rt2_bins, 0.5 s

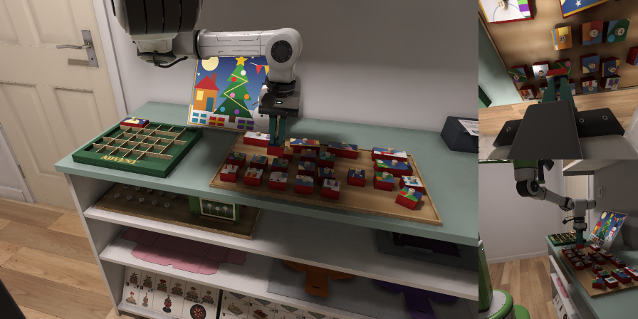R 601 -145 110, 0 0 -100, 4 -100 0, 12. Base. Camera -86 -238 467, 82 23 -52, 27 -96 0

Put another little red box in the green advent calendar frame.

0 155 221 128 127 128 126 255 128 128 128
